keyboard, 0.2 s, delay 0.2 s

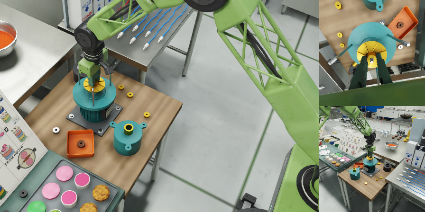R -118 996 870, 0 100 0, -46 0 -89, 23. Base. Camera 1190, 10 78 62, 99 -12 0

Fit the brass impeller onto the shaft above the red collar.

> z15
